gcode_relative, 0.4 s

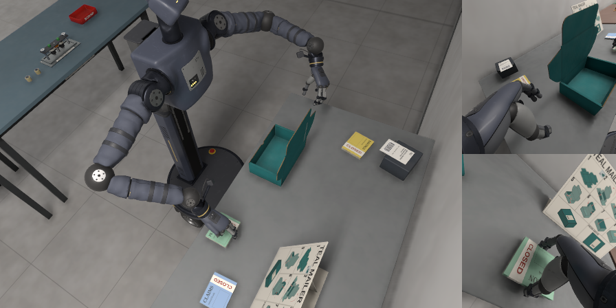R 455 -409 25, 0 0 -100, 100 -1 0, 88, tips 15 -4 124, 24 99 126, 6 99 125, -10 42 56, -22 41 52. L 520 271 154, -19 -38 -91, -90 44 0, 62, tips 15 -9 124, 24 -86 125, 6 -86 125, -10 -40 66, -21 -39 59. Base. Camera 837 -760 1255, -36 45 -82, 86 51 -10

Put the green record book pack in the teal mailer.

T1 G91 G1 X0.1 Y0.1 Z38.2 A0.0 B0.0 C0.0 S73.8
T1 M100 (little) -0.4 0.9 -0.9
T2 G91 G1 X0.0 Y0.0 Z0.0 A0.0 B0.0 C0.0 S62.1
